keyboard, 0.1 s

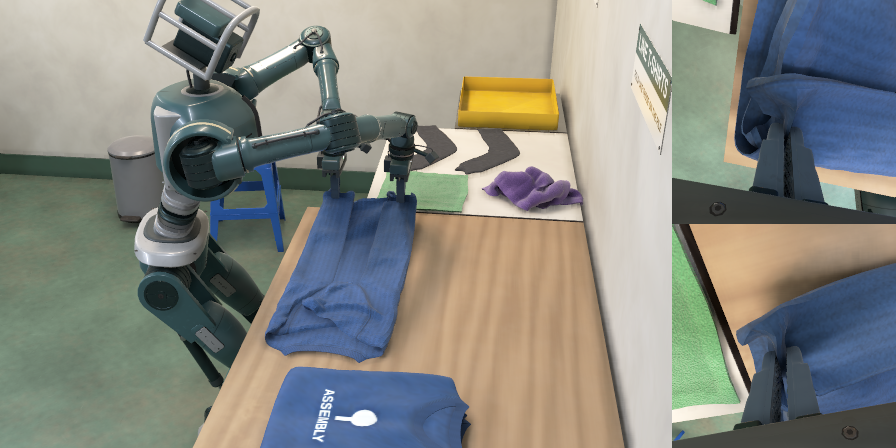R 151 956 2018, -1 100 6, -20 6 -98, 7. L -24 956 2051, 1 100 4, -18 4 -98, 3. Base. Camera 1836, -1 46 89, 100 2 0

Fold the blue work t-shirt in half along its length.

L> x2
